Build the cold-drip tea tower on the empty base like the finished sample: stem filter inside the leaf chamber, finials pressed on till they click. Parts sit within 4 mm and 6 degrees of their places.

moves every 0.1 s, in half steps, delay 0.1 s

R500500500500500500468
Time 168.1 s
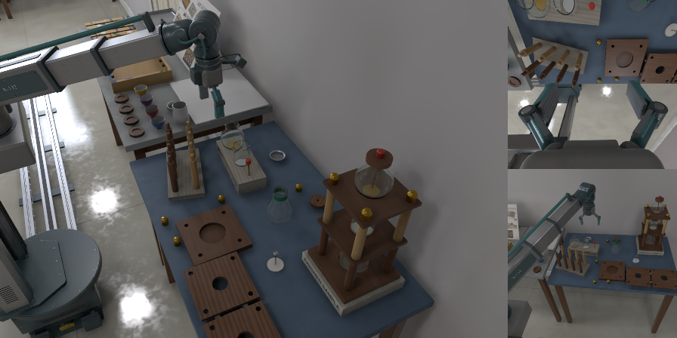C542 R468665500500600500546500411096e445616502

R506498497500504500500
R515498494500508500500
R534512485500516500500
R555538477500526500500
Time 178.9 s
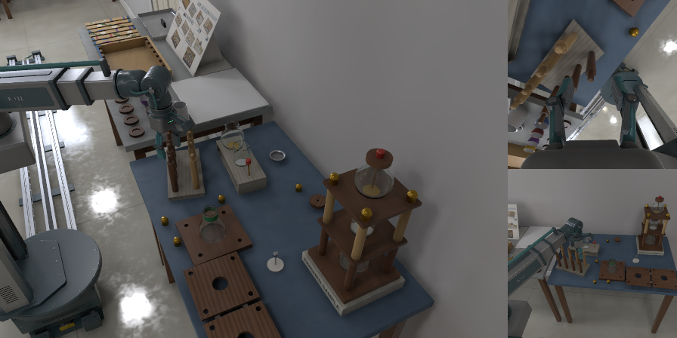C542 R433703501500600500446500416057e408649504

R497588505
R500594502
R500584500
R500568500
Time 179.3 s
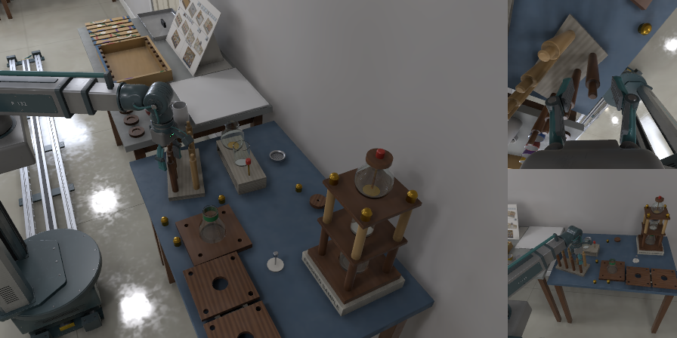C542 R432719502500600500446500416057e407663505

R500542500
hold
hold
hold
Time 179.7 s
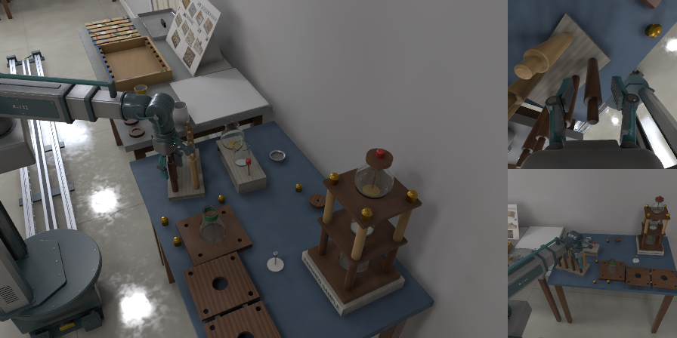C542 R432725502500600500446500416057e407667505

hold
R500500500500500500460
R500500500500500500460
R500500500500500500460
R500500500500500500465
hold
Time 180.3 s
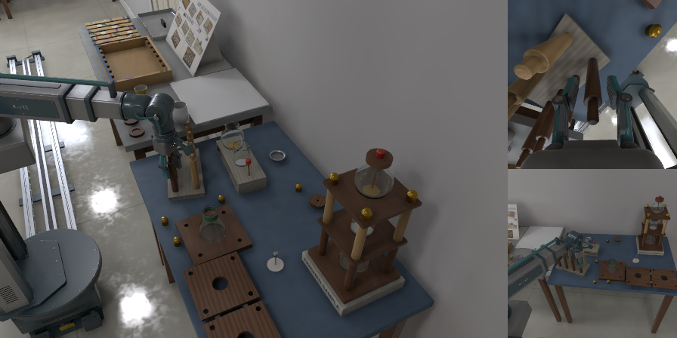C542 R432725502500600500446500416031e407667505

hold
hold
hold
R500488500500500500492
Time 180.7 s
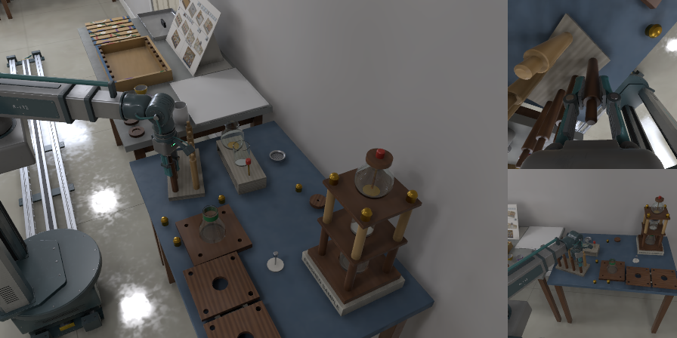C542 R432725502500600500446500416021e407667505

R500464500
R501446494
R502442486
R506450463
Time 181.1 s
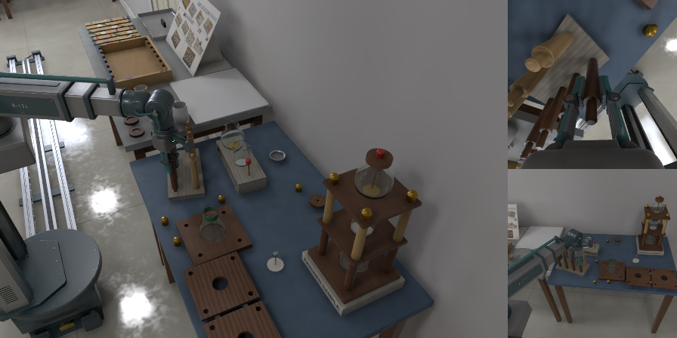C542 R432719502500600500446501416021e407661504

R514456431
R519466402
R524472383
R529484376498500500500
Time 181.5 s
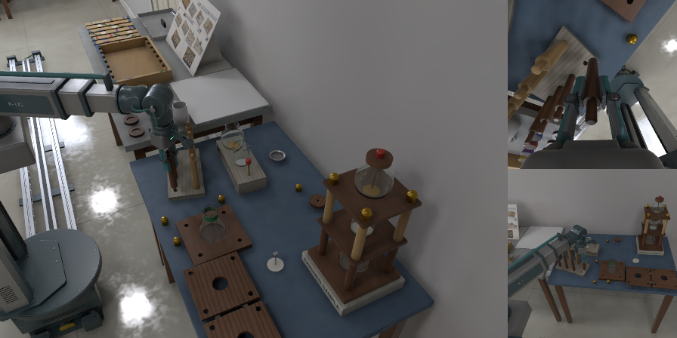C542 R434711490500600501446501416021e410656492

R537494375
R546504376
R554510378
R558512380
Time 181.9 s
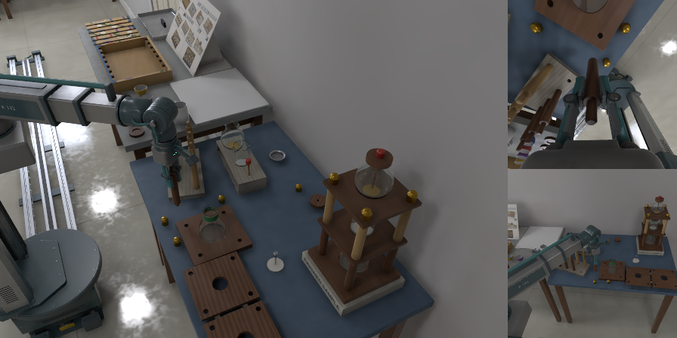C542 R441711469500600500446500416021e418655474

R563514381
R561516383
R562520387
R554526401
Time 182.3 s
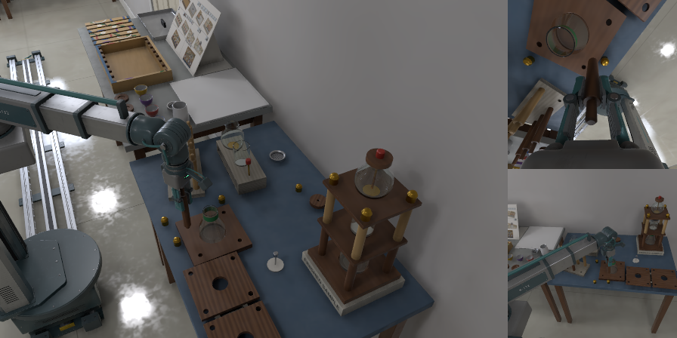C542 R451713449500600500446500416021e430658457

R543532423
R527528449
R512518476
R505506491
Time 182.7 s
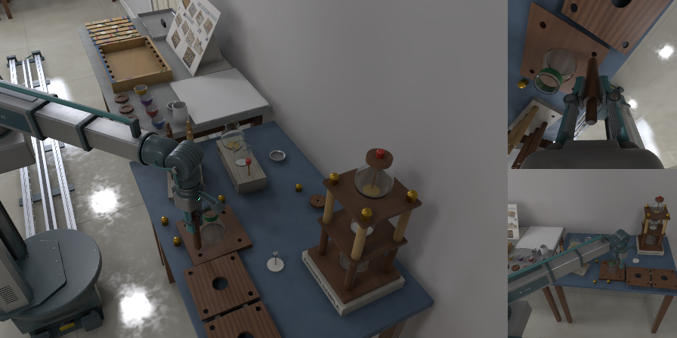C542 R458718436500600500446500416021e436662447

hold
hold
R502512500502500500500
R502524500504500499500
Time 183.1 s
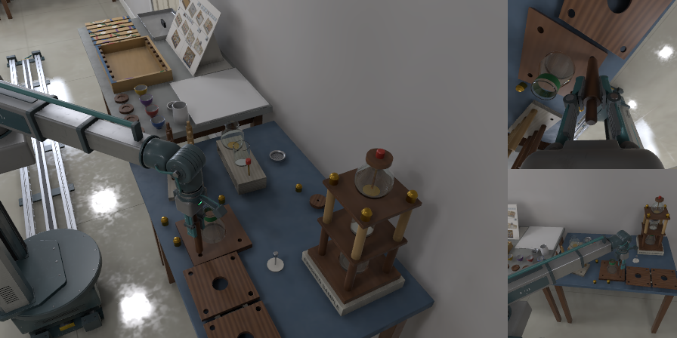C542 R459719436500600500446500416021e436662447

R502534498
R500536498
R500528500
hold
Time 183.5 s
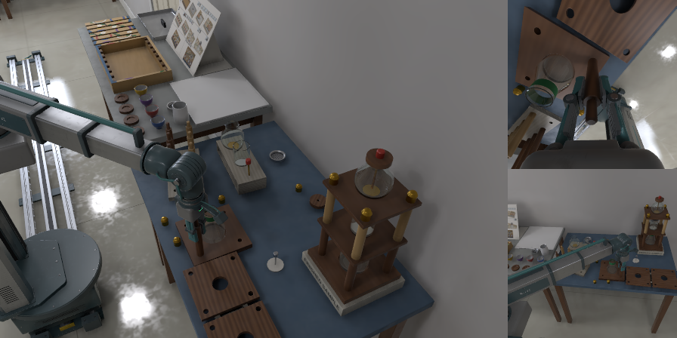C542 R459724436500600502446502416021e436667446

hold
hold
R500502500500500500521
hold
hold
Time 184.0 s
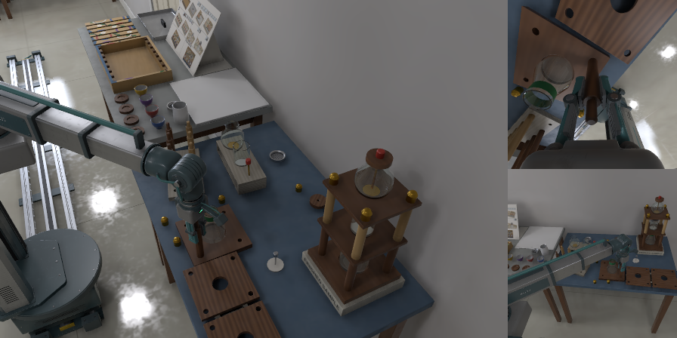C542 R459725436500600501446501416021e436667446

hold
hold
hold
R500480500
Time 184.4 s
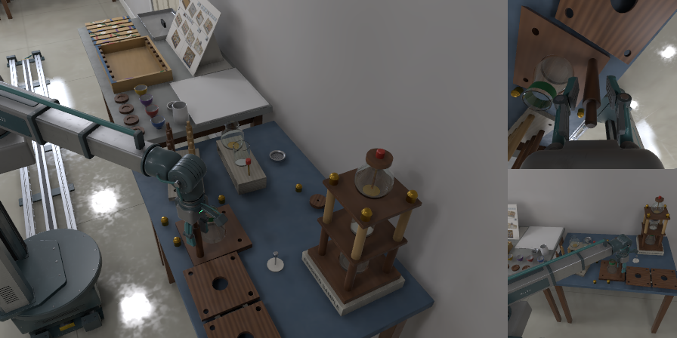C542 R459725436500600501446501416042e436668446

R500442500
R500412500
R500402500
R497412507
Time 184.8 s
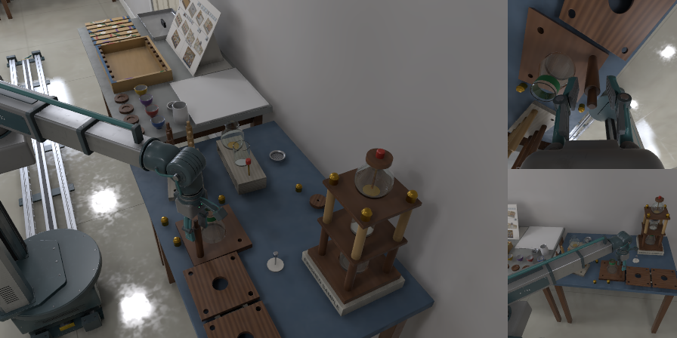C542 R459715436501600501446502416042e436657446

R493432519
R482450543
R469464574498500500500
R459472599
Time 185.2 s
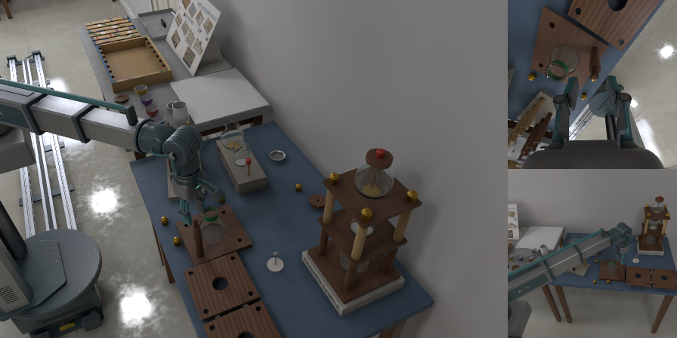C542 R457704440501600501446501416042e434649452

R453480616
R452486623
R452490625
R453494627
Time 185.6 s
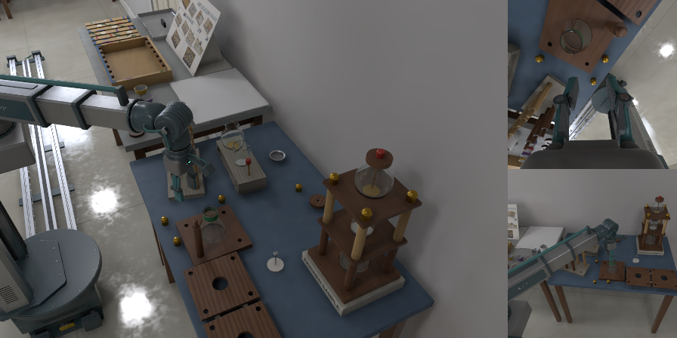C542 R449700459501600500446500416042e425646470

R453496629500500502500
R455498628
R457498628
R457500628
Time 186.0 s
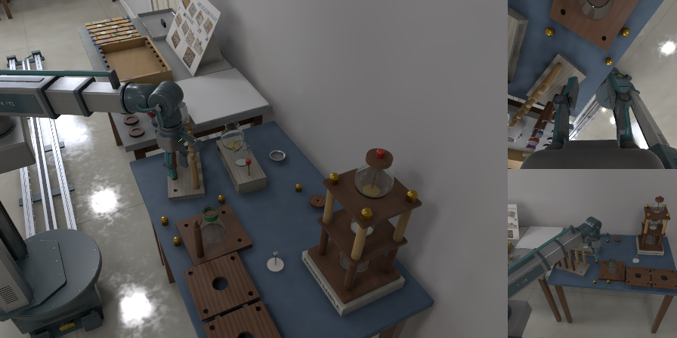C542 R442700478500600500446500416042e418646485

R457502628
R457504626
R458506624500500500500
R464512607
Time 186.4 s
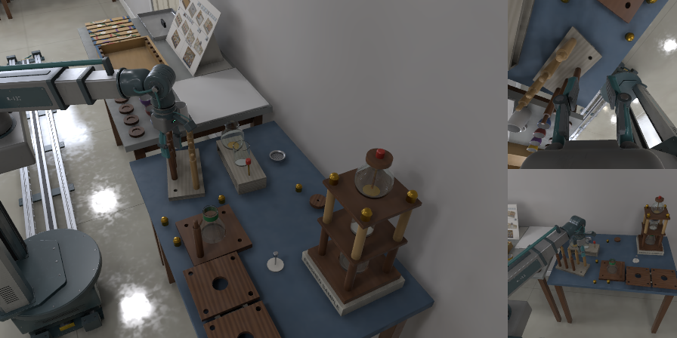C542 R434700503500600500446500416042e409647508

R470522583
R482540553
R490562528
R498582510
